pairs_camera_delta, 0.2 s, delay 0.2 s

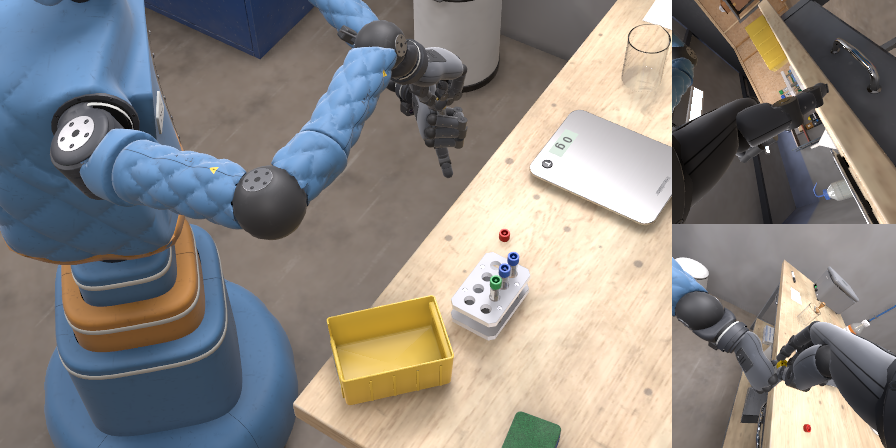R 152 -190 1746, 8 62 78, 80 -50 31, 0, tips 16 46 121, 26 71 127, 6 50 120, -14 43 56. L 233 -138 1797, 93 29 -22, 36 -66 65, 0, tips 104 -55 75, 25 -43 55, 6 -43 51, -14 -44 55. Camera 1409, -7 -62 -78

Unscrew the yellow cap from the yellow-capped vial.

R: position x=-3 y=+5 z=+0 rotation rx=-0.7 ry=-5.2 rz=-5.6 thumb thumb_x=+1 thumb_y=+13 thumb_z=-6 index index_x=-2 index_y=-28 index_z=-9 middle middle_x=+0 middle_y=-7 middle_z=-4 ring ring_x=+0 ring_y=+0 ring_z=+0 | L: position x=+5 y=-6 z=+5 rotation rx=-1.8 ry=-0.8 rz=+2.1 thumb thumb_x=+0 thumb_y=+0 thumb_z=+0 index index_x=+0 index_y=-2 index_z=-1 middle middle_x=+0 middle_y=-2 middle_z=-1 ring ring_x=+0 ring_y=-1 ring_z=-2
